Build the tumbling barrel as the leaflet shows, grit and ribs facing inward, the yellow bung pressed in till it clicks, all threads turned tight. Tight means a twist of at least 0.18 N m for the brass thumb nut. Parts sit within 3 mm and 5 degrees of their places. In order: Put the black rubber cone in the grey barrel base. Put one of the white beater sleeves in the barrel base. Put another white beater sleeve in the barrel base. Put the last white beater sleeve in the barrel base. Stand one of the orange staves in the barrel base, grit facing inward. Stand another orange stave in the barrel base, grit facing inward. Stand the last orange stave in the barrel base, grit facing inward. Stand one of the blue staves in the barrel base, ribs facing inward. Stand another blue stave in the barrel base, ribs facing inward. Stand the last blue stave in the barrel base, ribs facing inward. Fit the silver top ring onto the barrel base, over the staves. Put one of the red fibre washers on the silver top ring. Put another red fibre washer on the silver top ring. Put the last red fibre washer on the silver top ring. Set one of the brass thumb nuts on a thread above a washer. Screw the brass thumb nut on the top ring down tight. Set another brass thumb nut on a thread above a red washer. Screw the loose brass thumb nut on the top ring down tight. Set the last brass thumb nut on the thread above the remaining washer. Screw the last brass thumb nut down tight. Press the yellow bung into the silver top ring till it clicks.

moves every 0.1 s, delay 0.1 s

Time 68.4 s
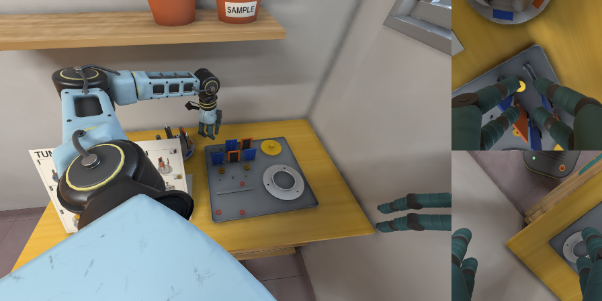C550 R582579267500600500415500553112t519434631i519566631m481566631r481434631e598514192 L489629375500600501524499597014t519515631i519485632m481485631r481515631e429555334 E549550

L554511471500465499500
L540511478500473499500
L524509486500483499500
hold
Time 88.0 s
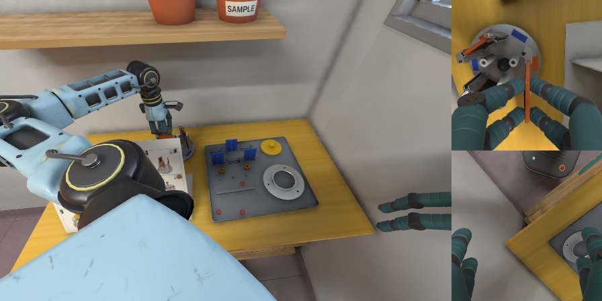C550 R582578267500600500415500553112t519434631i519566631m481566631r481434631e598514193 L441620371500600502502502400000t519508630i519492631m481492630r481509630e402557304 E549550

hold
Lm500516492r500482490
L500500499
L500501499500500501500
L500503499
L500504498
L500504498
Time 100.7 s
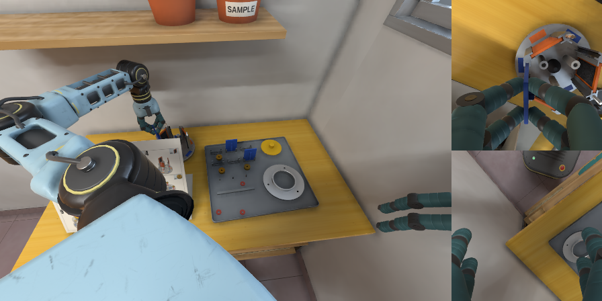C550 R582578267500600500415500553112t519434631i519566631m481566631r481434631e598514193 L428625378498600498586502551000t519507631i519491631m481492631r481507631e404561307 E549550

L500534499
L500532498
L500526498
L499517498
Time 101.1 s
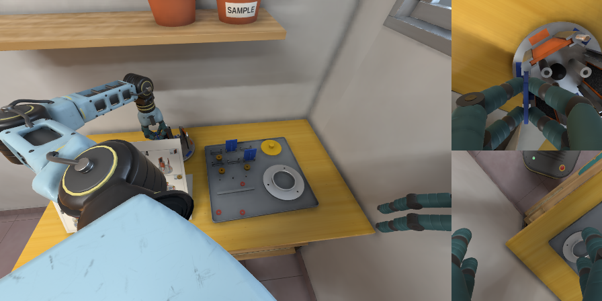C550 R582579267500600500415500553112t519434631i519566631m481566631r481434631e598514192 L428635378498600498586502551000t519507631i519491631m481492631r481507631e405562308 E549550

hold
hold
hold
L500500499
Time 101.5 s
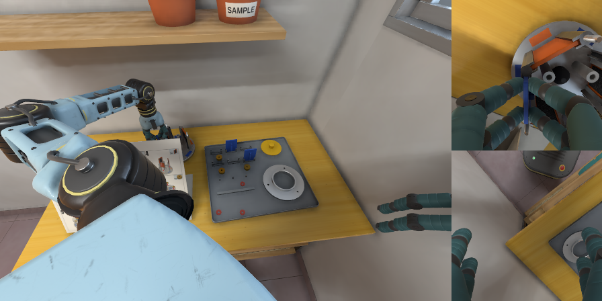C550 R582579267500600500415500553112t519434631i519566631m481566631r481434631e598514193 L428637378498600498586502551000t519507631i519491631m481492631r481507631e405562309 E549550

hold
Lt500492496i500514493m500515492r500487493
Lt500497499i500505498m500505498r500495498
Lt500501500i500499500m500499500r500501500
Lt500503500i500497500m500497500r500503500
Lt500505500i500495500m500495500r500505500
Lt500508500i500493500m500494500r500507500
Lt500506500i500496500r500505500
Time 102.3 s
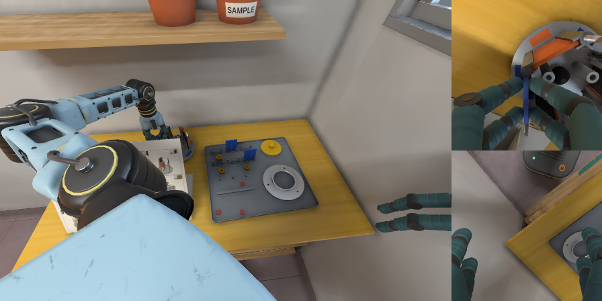C550 R582579267500600500415500553112t519434631i519566631m481566631r481434631e598514193 L428637378498600498586502551008t519511631i519487631m481488631r481512631e405562309 E549550

Lt500503500m500498500
hold
hold
L500487498
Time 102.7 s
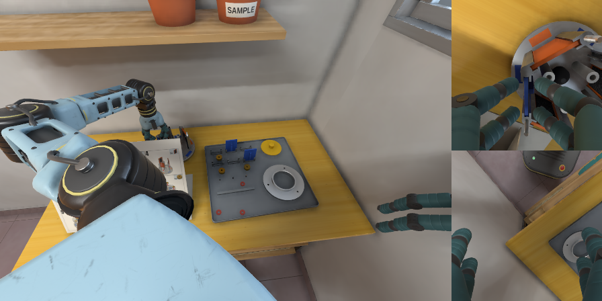C550 R582579267500600500415500553112t519434631i519566631m481566631r481434631e598514193 L428637378498600498586502551016t519516631i519484631m481485631r481516631e405562309 E549550

L503476498500498500500
L519471499500491500500e501499502
L539474500500482500500e507498513
L560482502500474500500e513499522
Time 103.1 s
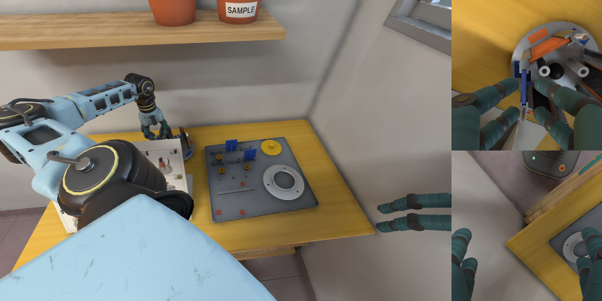C550 R582579267500600500415500553112t519434631i519566631m481566631r481434631e598514193 L433631378499600498582502557016t519516631i519484631m481485631r481516631e405561309 E549550

L573490503501468500500
L580496503501465500500
L582499502501464500500
L582501501501463500500
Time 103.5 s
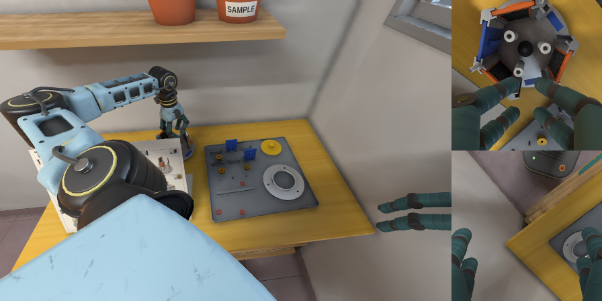C550 R582578267500600500415500553112t519434631i519566631m481566631r481434631e598514192 L455628380498600499558502581016t519516631i519484631m481485631r481516631e412559319 E549550

L582502501501463500500
L582504502501463499500
L582505502501463499500
L581507502501464499500
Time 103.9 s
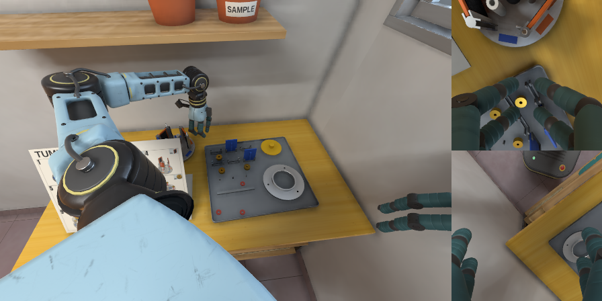C550 R582578267500600500415500553112t519434631i519566631m481566631r481434631e598514192 L480629381498600499523501597016t519516631i519484631m481485631r481516631e425555332 E549550

Re500500502 L577508501501466499500e560489532
L564510500501471499500
L549510500502477499500
L529508500501485499500
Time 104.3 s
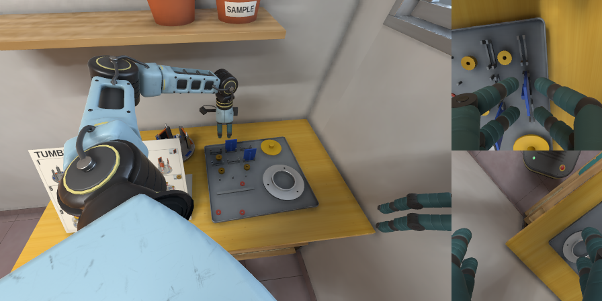C550 R582579267500600500415500553112t519434631i519566631m481566631r481434631e597514192 L501633381499600499491501600016t519516631i519484631m481485631r481516631e441553341 E549550

L515504499501492499500
hold
hold
hold
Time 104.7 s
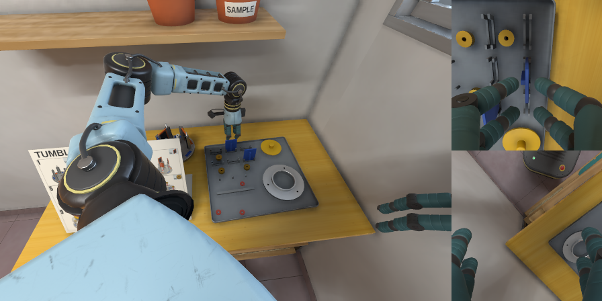C550 R582578267500600500415500553112t519434631i519566631m481566631r481434631e598514192 L505634382500600500484500599016t519516631i519484631m481485631r481516631e445553342 E549550

hold
L499507499
L498514499
L498520499
L498520498
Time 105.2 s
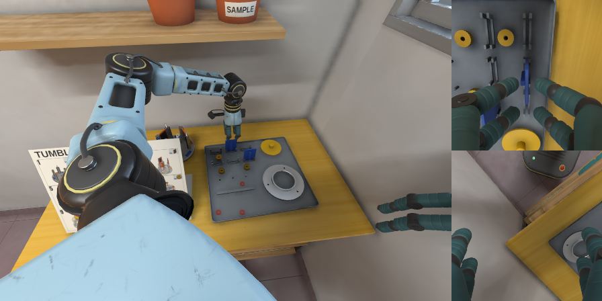C550 R582578267500600500415500553112t519434631i519566631m481566631r481434631e598514192 L505636382500600500484500599016t519516631i519484631m481485631r481516631e445554342 E549550

L499519498
L499516498
hold
L500505499
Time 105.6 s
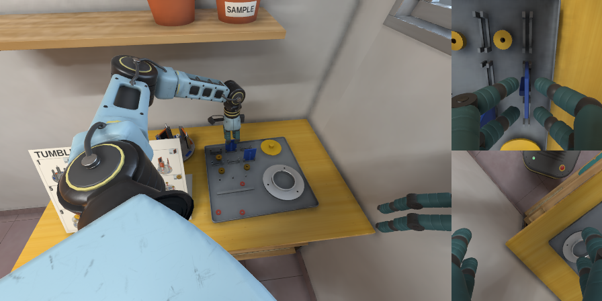C550 R582578267500600500415500553112t519434631i519566631m481566631r481434631e598514192 L504642382500600500484500599016t519516631i519484631m481485631r481516631e447555342 E549550

hold
hold
hold
Lt500495500i500505500m500505500r500495500
L500498498
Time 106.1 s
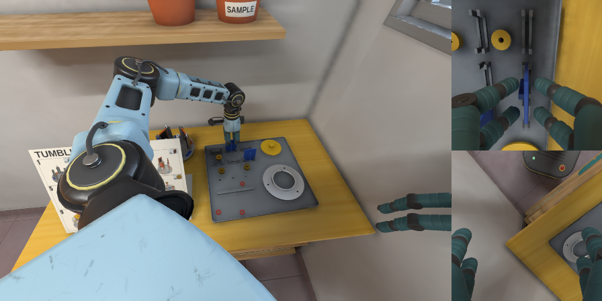C550 R582578267500600500415500553112t519434631i519566631m481566631r481434631e598514192 L505643382500600500484500599015t519515631i519484631m481485631r481516631e447555342 E549550

Lt500495500i500505500m500505500r500495500
L500497498t500495500i500505500m500505500r500495500
Lt500495500i500505500m500505500r500495500
L499497499t500495500i500505500m500505500r500495500
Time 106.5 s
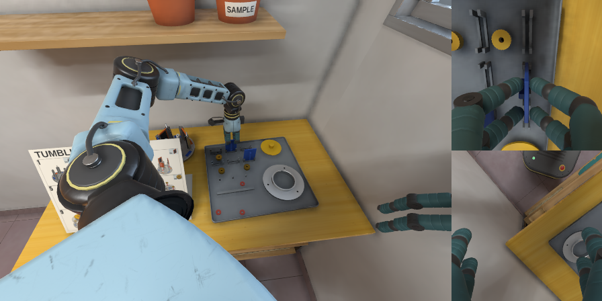C550 R582578267500600500415500553112t519434631i519566631m481566631r481434631e598514192 L505643382500600500484500599003t519509631i519490631m481490631r481510631e447555342 E549550

L499497499t500498499i500505498m500505498r500496498
L499495499t500493496i500512494m500512494r500489494
L500488498t500489493i500519489m500519489r500482490
L498478499t500488494r500481490
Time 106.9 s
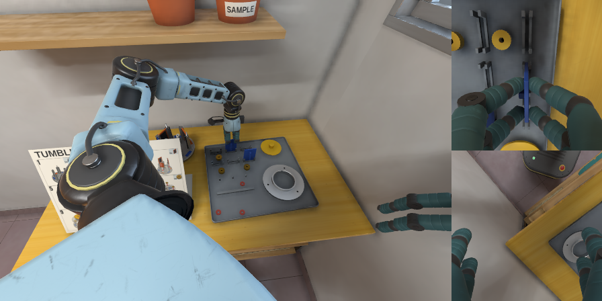C550 R582578267500600500415500553112t519434631i519566631m481566631r481434631e598514192 L504642382500600500484500599000t519508631i519492631m481492631r481509631e446555342 E549550

L488468502m500518490
L475461505500501500500i500517491
L458460510500502500500
L445463514500504500500
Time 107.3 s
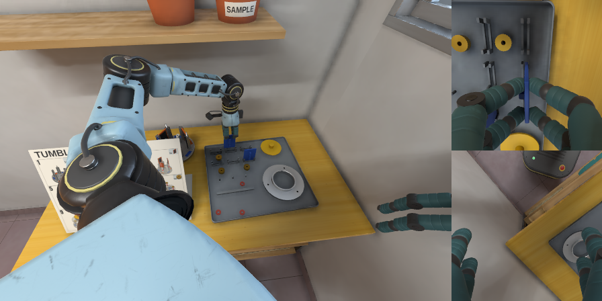C550 R582578267500600500415500553112t519434631i519566631m481566631r481434631e597514192 L500633383500600500484500599000t519508630i519492630m481493631r481508631e439553340 E549550

L435467516500504500500
L431471517500504500500
L428474517500504500500
L427476518500504500500
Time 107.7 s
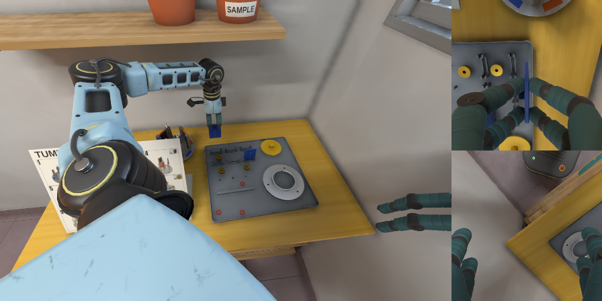C550 R582578267500600500415500553112t519434631i519566631m481566631r481434631e598514192 L482623388501600500488500599000t519508630i519492630m481493631r481508631e427554333 E549550

L426478518500504501500
L426480518500504501500
L427483518500504501500
L431486517500504501500e491505491
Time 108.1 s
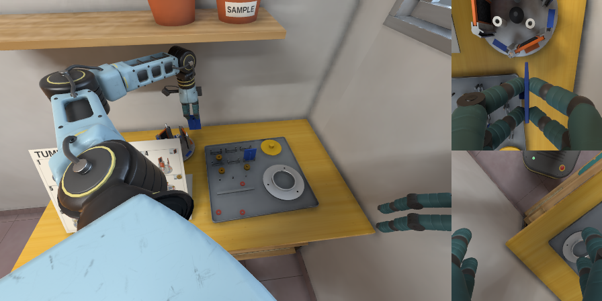C550 R582578267500600500415500553112t519434631i519566631m481566631r481434631e598514192 L460617394501600500493500600000t519508630i519492630m481493631r481508631e419556327 E549550

L442492514500503501500e494505494
L455497511500503501500
L472500506
L485500503
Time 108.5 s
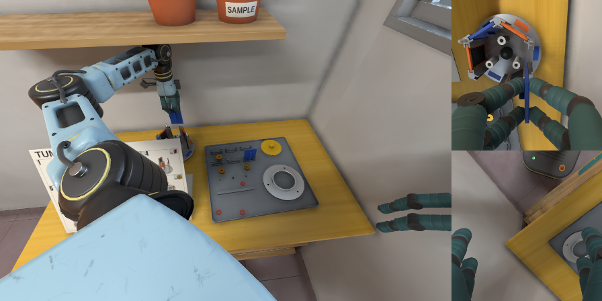C550 R582579267500600500415500553112t519434631i519566631m481566631r481434631e598514192 L442615398501600499496501600000t519508630i519492630m481493631r481508631e418557326 E549550

hold
hold
hold
hold
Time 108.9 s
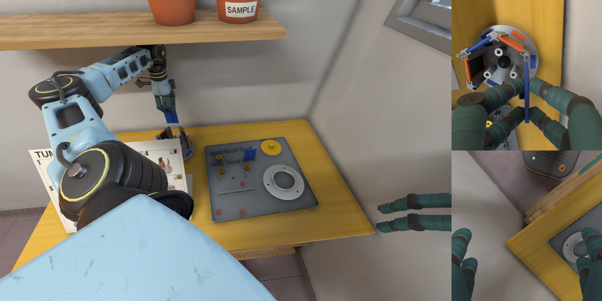C550 R582579267500600500415500553112t519434631i519566631m481566631r481434631e598514192 L440615399500600500497500600000t519508630i519492630m481493631r481508631e417557326 E549550

L500505498501501500500
L500511498501502500500
L500515498
L500514498
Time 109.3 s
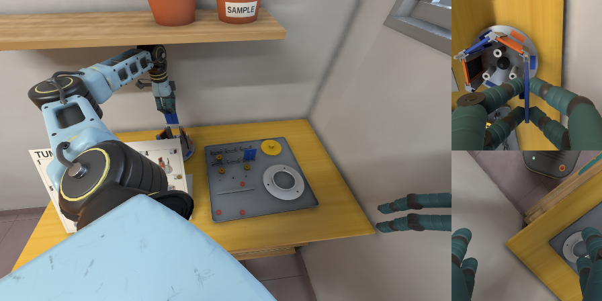C550 R582579267500600500415500553112t519434631i519566631m481566631r481434631e598514192 L440618399500600500498500600000t519508630i519492630m481493631r481508631e417558326 E549550

L500509498
L500505498
hold
hold
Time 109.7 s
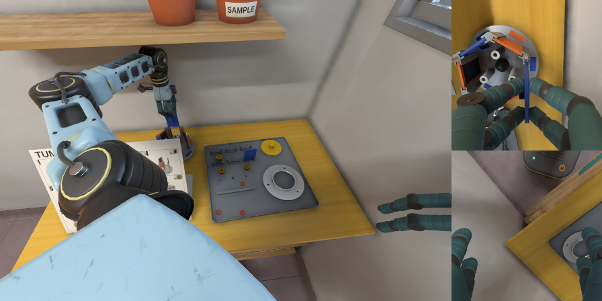C550 R582579267500600500415500553112t519434631i519566631m481566631r481434631e598514192 L440620399500600500499500600000t519508630i519492630m481493631r481508631e417558326 E549550

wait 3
L501500498501501500500
L501501498
L501503498
L500504499
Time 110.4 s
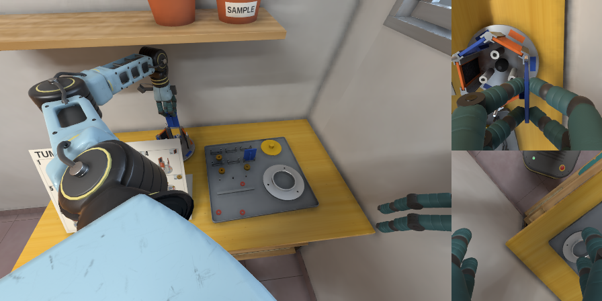C550 R582579267500600500415500553112t519434631i519566631m481566631r481434631e598514192 L440621399500600501499499600000t519508630i519492630m481493631r481508631e417558325 E549550

L500504499500500500500
hold
hold
hold
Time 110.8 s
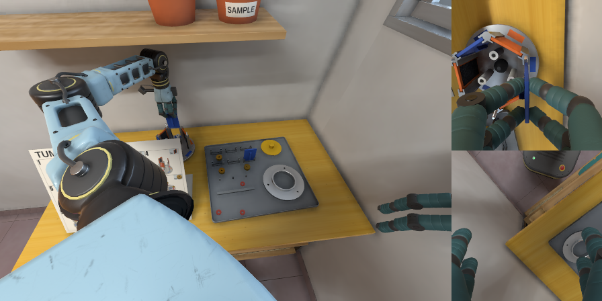C550 R582579267500600500415500553112t519434631i519566631m481566631r481434631e598514192 L440622399500600501499499600000t519508630i519492630m481493631r481508631e418558326 E549550

hold
L500510498
L500521498
L499532498
L499535499
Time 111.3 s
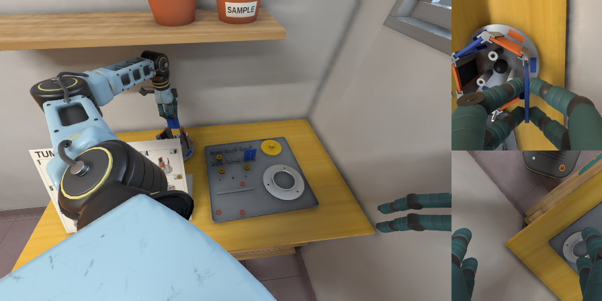C550 R582579267500600500415500553112t519434631i519566631m481566631r481434631e598514192 L440626399500600501499499600000t519508630i519492630m481493631r481508631e418558327 E549550

L499532499
L500526498
L500517498
hold
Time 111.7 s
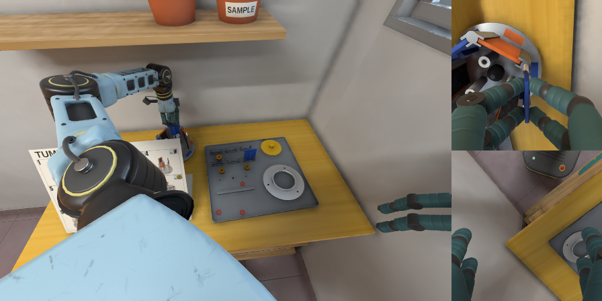C550 R582579267500600500415500553112t519434631i519566631m481566631r481434631e598514192 L440636399500600501499499600000t519508630i519492630m481493631r481508631e420557328 E549550

hold
hold
hold
Lt500492496i500513494m500514493r500485492
Lt500497499i500504498m500505498r500495498
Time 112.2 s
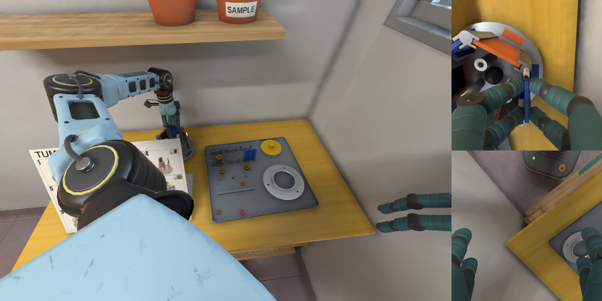C550 R582579267500600500415500553112t519434631i519566631m481566631r481434631e598514192 L440637399500600501499499600000t519508630i519492631m481492631r481508631e421557328 E549550

Lt500501500i500499500m500499500r500501500
Lt500503500i500497500m500497500r500503500
Lt500505500i500496500m500495500r500505500
Lt500506500i500494500m500493500r500506500
Li500496500m500495500
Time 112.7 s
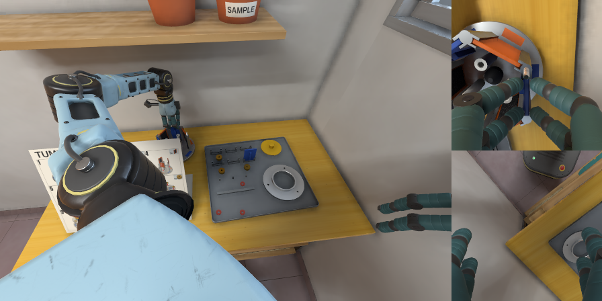C550 R582579267500600500415500553112t519434631i519566631m481566631r481434631e598514192 L440637399500600501499499600010t519513631i519487631m481487631r481513631e420557328 E549550

Lr500502500
hold
hold
L500487498
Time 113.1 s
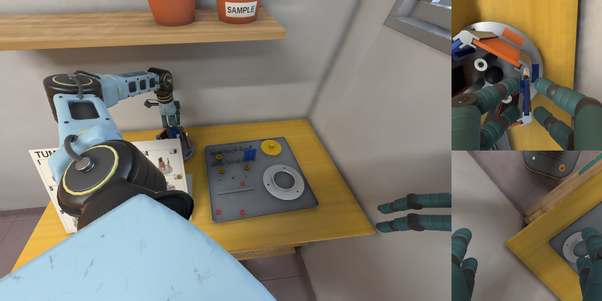C550 R582579267500600500415500553112t519434631i519566631m481566631r481434631e598514192 L440637399500600501499499600014t519515631i519485631m481485631r481515631e420557328 E549550

L503476497
L519471492500499500500
L538474485500498500500
L557482478500497500500
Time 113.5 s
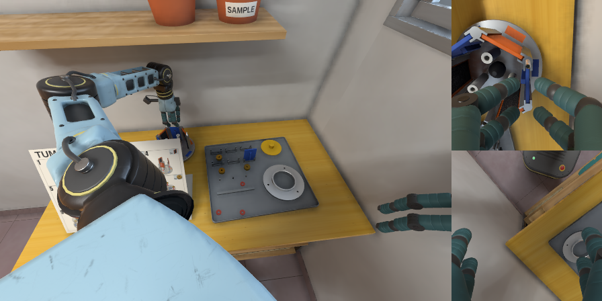C550 R582579267500600500415500553112t519434631i519566631m481566631r481434631e598514192 L444631398500600501499499600014t519515631i519485631m481484631r481515631e419557327 E549550

L568489474500496500500
L575495471500496500500
L577499470499496499500
L578501469499496499500
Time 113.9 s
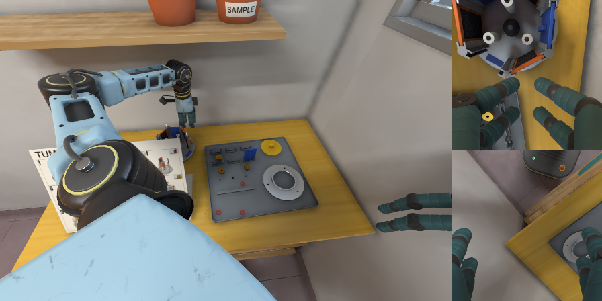C550 R582579267500600500415500553112t519434631i519566631m481566631r481434631e598514192 L466628390499600501495499600014t519515631i519485631m481484631r481515631e421556329 E549550

L578501469499496499500
Re500500500 L578502468499496499500e536491523
L578503469500496499500
L578503469500496499500
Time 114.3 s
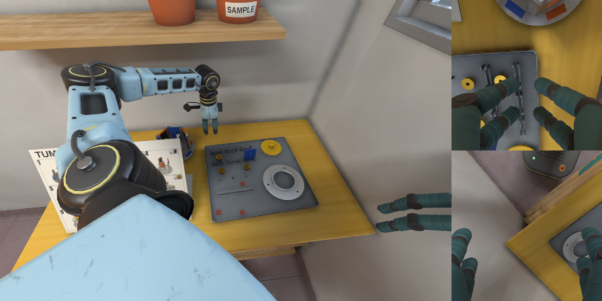C550 R582579267500600500415500553112t519434631i519566631m481566631r481434631e598514192 L490629381500600501490499600014t519515631i519485631m481484631r481515631e431554336 E549550

L577504470500496499500
L576506470500496499500
L572508471500496499500
L560510475
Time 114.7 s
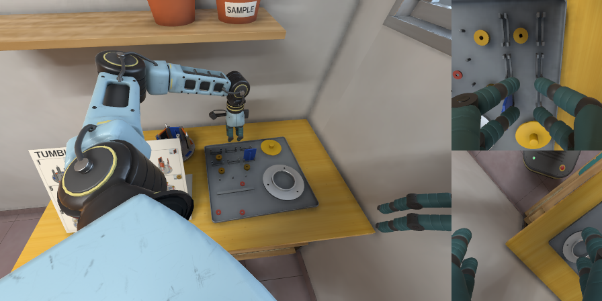C550 R582579267500600500415500553112t519434631i519566631m481566631r481434631e598514192 L513631373500600501486499599014t519515631i519485631m481484631r481515631e446551342 E549550

L546510480
L529508488500499499500
hold
hold
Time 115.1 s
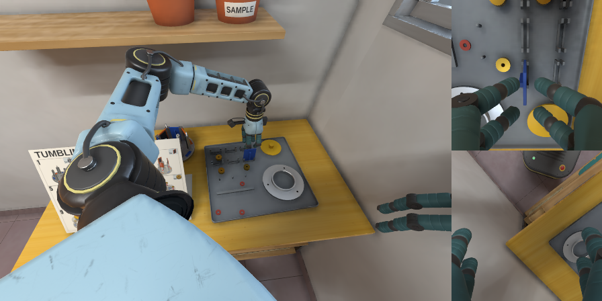C550 R582579267500600500415500553112t519434631i519566631m481566631r481434631e597514192 L524634369500600501484499599014t519515631i519485631m481484631r481515631e456552344 E549550

hold
hold
hold
L499507498499499500500
L498514498
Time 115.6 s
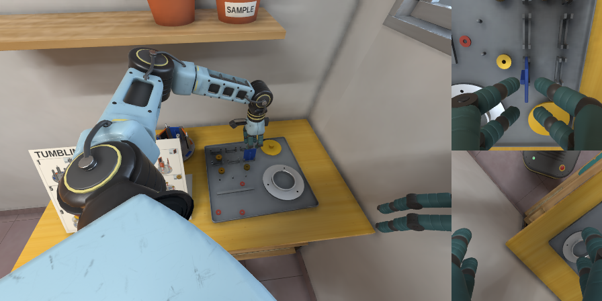C550 R582579267500600500415500553112t519434631i519566631m481566631r481434631e597514192 L525634369500600501484499599014t519515631i519485631m481484631r481515631e457552344 E549550

L498520498
L498520499
L499519499
L499516498
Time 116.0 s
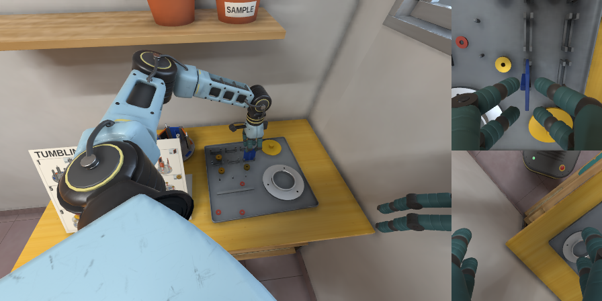C550 R582579267500600500415500553112t519434631i519566631m481566631r481434631e597514192 L524640368500600500483500599014t519515631i519485631m481484631r481515631e458554344 E549550

L500511498
hold
hold
hold
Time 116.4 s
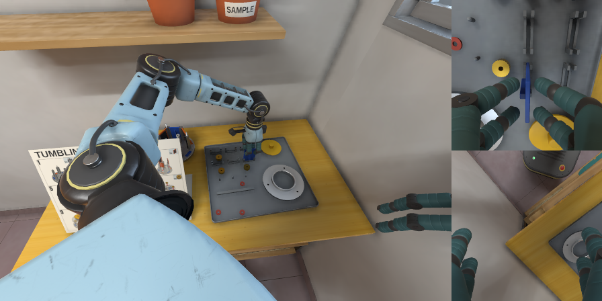C550 R582579267500600500415500553112t519434631i519566631m481566631r481434631e597514192 L524643368500600500483500599014t519515631i519485631m481484631r481515631e459555344 E549550

hold
L500498499t500496500i500504500m500505500r500495500
hold
L500497499t500496500i500504500m500505500r500495500
Lt500496500i500504500m500505500r500495500e504497501
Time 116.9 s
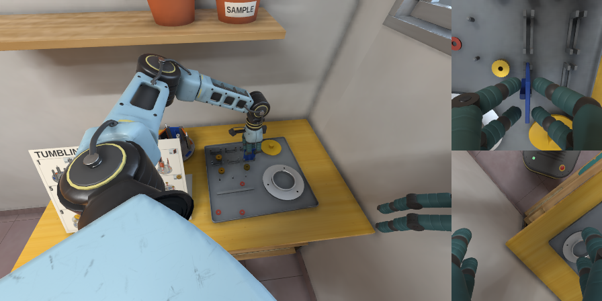C550 R582579267500600500415500553112t519434631i519566631m481566631r481434631e597514192 L524643368500600500484500599008t519512631i519488631m481488631r481512631e459555345 E549550

L499497499t500496500i500504500m500505500r500495500
Lt500496500i500504500m500505500r500495500
L499497499t499500500i500501500m500502499r500498499
L500496499t500496498i500508497m500509496r500491496
